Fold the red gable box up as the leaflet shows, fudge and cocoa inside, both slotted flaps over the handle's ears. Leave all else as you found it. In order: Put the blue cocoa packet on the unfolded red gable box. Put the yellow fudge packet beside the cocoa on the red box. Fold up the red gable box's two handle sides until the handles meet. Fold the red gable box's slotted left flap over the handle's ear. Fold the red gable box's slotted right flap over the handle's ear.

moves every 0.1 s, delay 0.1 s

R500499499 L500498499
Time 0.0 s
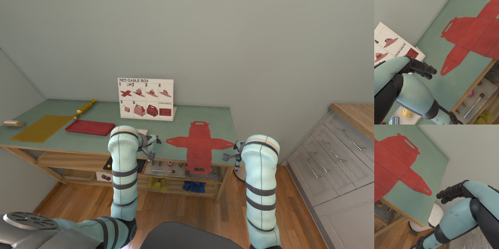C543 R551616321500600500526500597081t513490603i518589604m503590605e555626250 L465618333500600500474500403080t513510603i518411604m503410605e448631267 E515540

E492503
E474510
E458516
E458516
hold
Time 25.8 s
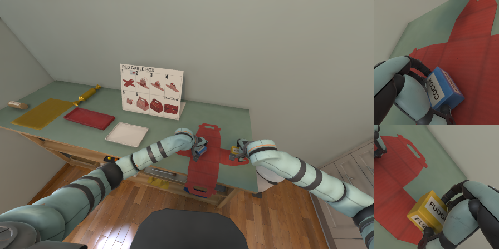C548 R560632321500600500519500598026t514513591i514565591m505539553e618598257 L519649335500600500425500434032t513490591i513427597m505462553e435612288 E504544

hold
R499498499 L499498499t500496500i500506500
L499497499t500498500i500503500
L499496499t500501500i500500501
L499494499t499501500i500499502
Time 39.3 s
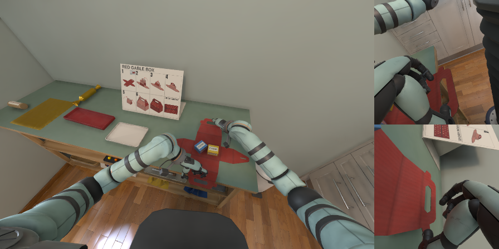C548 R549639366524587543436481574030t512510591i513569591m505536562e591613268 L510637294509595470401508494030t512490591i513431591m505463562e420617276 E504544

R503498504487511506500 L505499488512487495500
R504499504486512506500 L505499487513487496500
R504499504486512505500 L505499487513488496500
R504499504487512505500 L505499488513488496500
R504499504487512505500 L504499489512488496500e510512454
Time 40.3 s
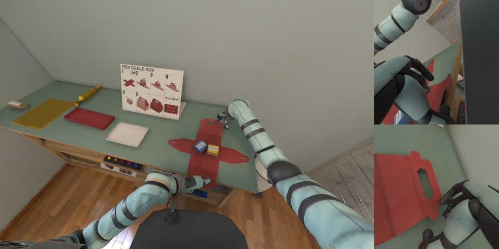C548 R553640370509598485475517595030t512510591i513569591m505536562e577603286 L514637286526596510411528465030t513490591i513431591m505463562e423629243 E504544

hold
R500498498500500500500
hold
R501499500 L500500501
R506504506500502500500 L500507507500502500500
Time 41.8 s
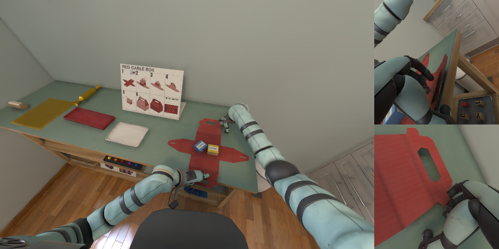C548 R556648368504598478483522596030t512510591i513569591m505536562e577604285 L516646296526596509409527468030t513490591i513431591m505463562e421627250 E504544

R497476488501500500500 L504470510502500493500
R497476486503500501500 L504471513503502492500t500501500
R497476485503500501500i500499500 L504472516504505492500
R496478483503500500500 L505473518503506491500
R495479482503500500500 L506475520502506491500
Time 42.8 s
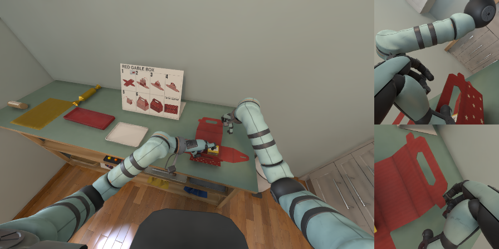C548 R551626351503599487482513597030t512510591i513569591m505536562e581613274 L523617315554584510418555484031t513491591i513431591m505463562e422619273 E504544

R494492474499497500500 L509491529501504495500
R496496483 L505494518500502497500
R498498493
Lt499501500
L500499498
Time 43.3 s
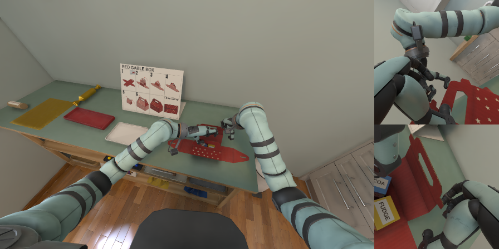C548 R548623341503599487478513597030t512510591i513569591m505536562e581616270 L526613327561579507422561491030t513490591i513431591m505463562e426615282 E504544

hold
hold
hold
L500500498
hold
hold
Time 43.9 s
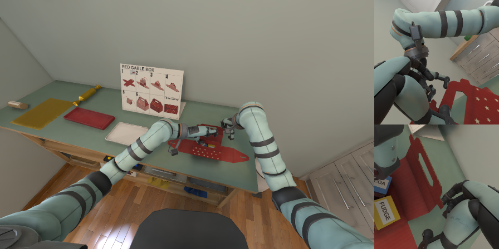C548 R548623341503599487478514597030t512510591i513569591m505537562e581616270 L527614326561579507422561490031t512491591i513431591m505463562e426615281 E504544

hold
R498499494500499500500 L501500506t501500500
R497499488500498500500 L503501513500499500500
R496499486500498500500 L503501516
R496499486500498500500 L503501516500498500500
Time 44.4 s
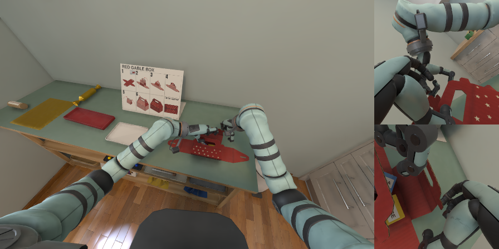C548 R548623338503599487476514596030t512510591i513569591m505537562e582616269 L527614330561579507422561490031t513491591i513431591m505463562e428614283 E504544

R496499486500498500500i500501500 L503501515
R496499487 L502501514501498500500
R496500491501507500500 L501500509t499500500
R495500496503515500500
R494500498504519500500i500499500 L500498499500500500500
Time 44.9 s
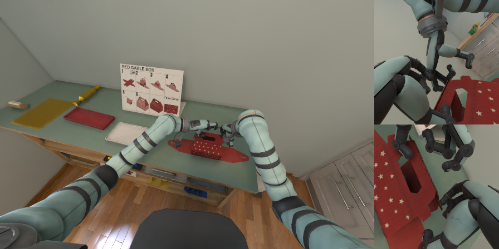C548 R545623332503599488482512598031t512510591i513570591m505537562e581619265 L529615337561579509422561488031t513490591i513431591m505463562e431613286 E504544

R494500498504520500500
R494499499504520500500e492502500
R495499500504519500500e497499502 L499498497
R497500502505514500500 L497496488
R499500503505508499500 L495495479
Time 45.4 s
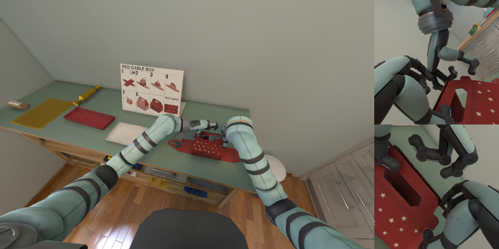C548 R543624333499600496518504598030t512510591i513569591m505537562e576621263 L528615336561579509422561488031t513490591i513431591m505463562e431613286 E504544

R499499502503503499500 L497496484
hold
Rt499500499 L500498499
hold
Rt500499499
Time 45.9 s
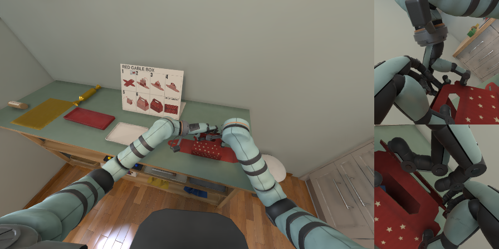C548 R542624334500600499523501597030t512510591i513569591m505536562e576621263 L527614332561579509422561488031t513490591i513431591m505463562e428614284 E504544

hold
Rt501499500
hold
R500499499 L500498499
hold
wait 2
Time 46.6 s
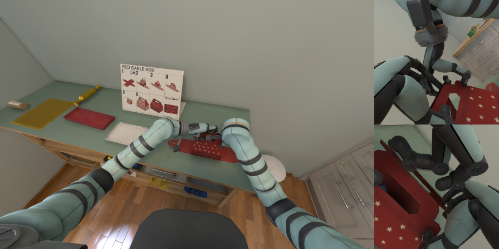C548 R542624334500600499522501597031t513509591i513569591m505536562e576621263 L527614332561579509422561488031t513490591i513431591m505463562e428614284 E504544

R500499499t501505499i501495500 L493498498
R500500499501501500500t501505500 L485498498
R500500499t500501500i500499500 L480500502500499501500
Rt500501500i500499499m500500499 L477502507500498502500
Rt500501500m500500497 L475503509500498503500e487498497
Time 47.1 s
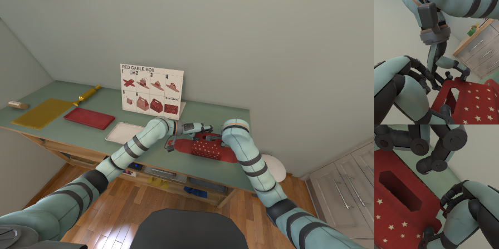C548 R542625334500600500523500597026t513512591i513566591m505536562e576621263 L521614333560580510422561487031t513490591i513431591m505463562e423613282 E504544

Rt500504499i500496499 L474504510499498503500
R500499499m500500497 L475505511499497502500
R500499499t500504499i500496500m500500498 L475505511500497502500
R500500499i500497500m500500498 L476506510500498503500
Rt500503500i500497500m500500498 L479507509499498504500
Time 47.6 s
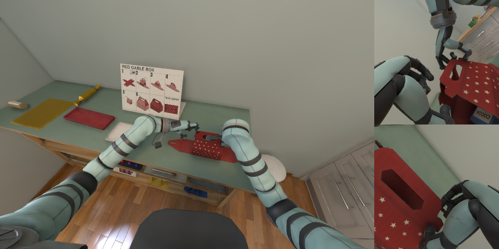C548 R542625334500600500523500597022t513515590i514563590m505537558e576621263 L506618339556582512419557483031t513490591i513431591m505463562e416612280 E504544

Rt501504500i500497500 L483507508499498505500
Ri500497500m500500498 L485508508499498506500
R501500499t501504500i500496500 L486509507499498506500
Rt501504500i500496500 L487509506498498506500
R500500499t501505499i501495499m500501499 L488509506498498506500
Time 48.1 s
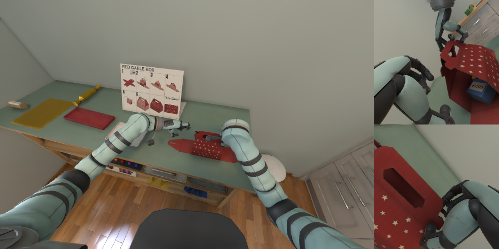C548 R543625334500600500523500597017t513518590i514560591m505537556e576621263 L497623343547587512415548479031t513490591i513431591m505463562e411609281 E504544

Rt501506499i501495499m500501499 L488510506499498506500
Rt501506499i501494498m500501498 L488510506499499506500
R500500499t501506500 L487509506498499506500
Ri500495499m500500498 L487509506498498506500
R500500499t501505500 L488508506499498506500
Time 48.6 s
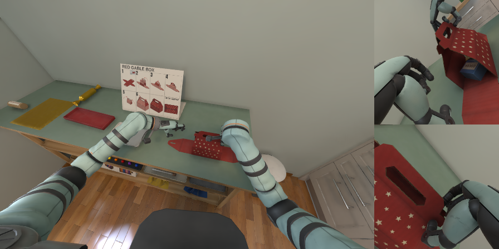C548 R543625334500600500523500597010t514524589i515555589m505538554e576621263 L490629347537593510411538475031t513490591i513431591m505463562e409606282 E504544

Rt501504499i500496500 L493504503
Rt501504499i500496500
Rt501504499i500495500 L500499499
Rt501504499
Rt501505499i500496499
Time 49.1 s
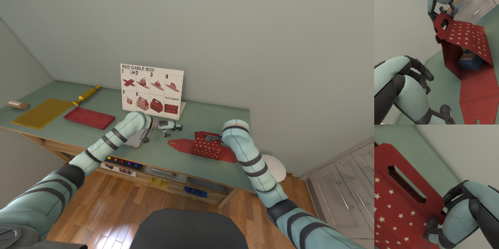C548 R543625334500600500523500597005t514527589i515551590m505538553e577621263 L487631349533594510410534474031t513490591i513431591m505463562e408605283 E504544

Ri501496499
Rt501505499
Ri501496499
Rt501504499i500496499
hold
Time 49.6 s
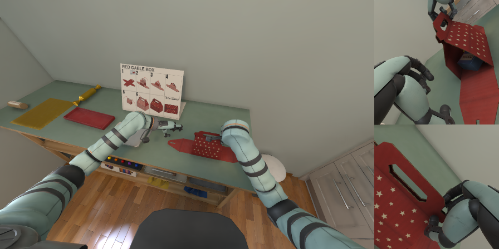C548 R543625334500600500523500597001t515530589i516549590m505538553e577621263 L487631349533594510410534474031t513490591i513431591m505463562e408605283 E504544

R500498499i501496499
Rt501504499
Ri501496499
Rt501504499
Ri500496498
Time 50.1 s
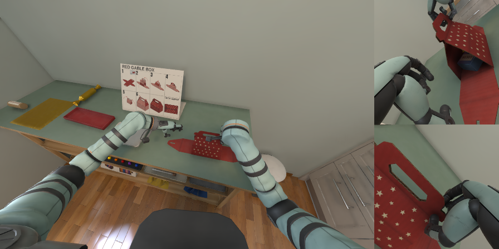C548 R543625334500600500523500597000t515532589i516546590m505538553e577621263 L487631349533594510410534474031t513490591i513431591m505463562e408605283 E504544

Rt500504499
hold
hold
R501498499t501504499i501496498
hold
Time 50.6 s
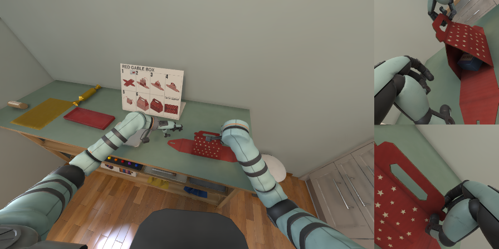C548 R543625334500600500523500597000t515533589i516546590m505538553e577621262 L487631349533594510410534474031t513490591i513431591m505463562e408605283 E504544

L498501500
Rt501504499i501495498 L494508502
L490514504500499500500
L488516504
R500499499t500505498i500494497 L488516504
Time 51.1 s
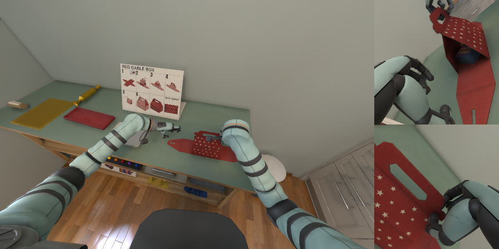C548 R543625334500600500523500597000t515533590i517545590m505538553e577621263 L484636350533594510410534473031t513490591i513431591m505463562e408606282 E504544

R500501499 L488517504
R500503499t501505498 L490514504
R500504499
R500505499 L500500500
R500506499
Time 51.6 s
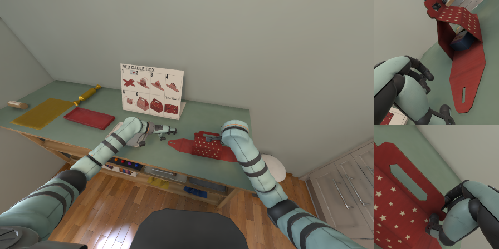C548 R543626334500600500523500597000t515533590i516545591m505538553e577621263 L479643352533594510410534473031t513490591i513431591m505463562e409608280 E504544

R500505499
R500505499
R500505498
hold
hold
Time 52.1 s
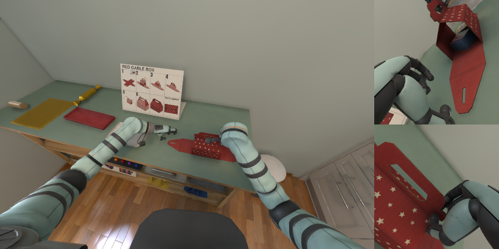C548 R543628334500600500523500597000t515533590i516545591m505538553e578622262 L479643352533594510410534473031t513490591i513431591m505463562e409608280 E504544

R501502500 L500507500499499505500
L501515500497499510500
R500502500 L502517500497499511500
L502516500497500510500
L502511499498500506500
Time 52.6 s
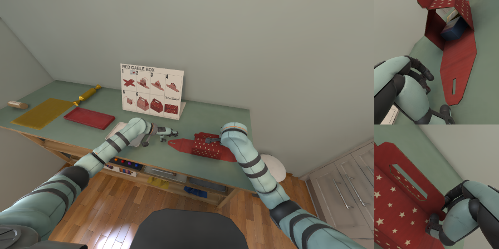C548 R543629335500600500523500597000t515533590i516545591m505538553e578622262 L479650353520598507407521471031t513490591i513431591m505463562e410607283 E504544

L501505499
L502501499
L503502499
L505502498t501500500
L506501498500500500500
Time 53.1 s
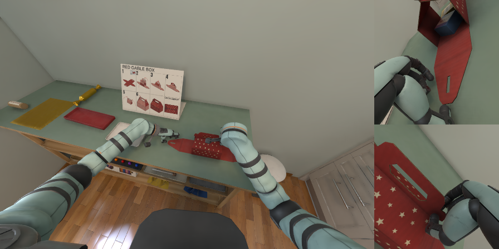C548 R543629335500600500523500597000t515533590i516545591m505538553e579622262 L480652353516599506406517470030t512490591i513431591m505463562e412607285 E504544

L506501498
L505501498
L504499498t502500500
L503497498t503499500
L503493499500500498500t504499500
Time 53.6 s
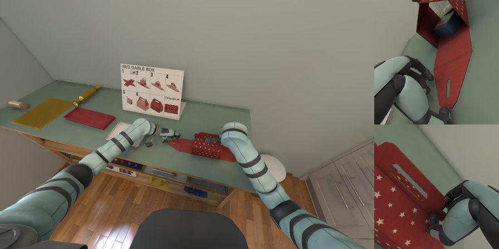C548 R543629335500600500523500597000t515533590i516545591m505538553e579622262 L481652352516599505406516470032t511492591i513431591m505463562e413607285 E504544

L503488498
L505485498501500498500
L506483497501500498500t503498499
L508483497501499497500t504497499
L509483497
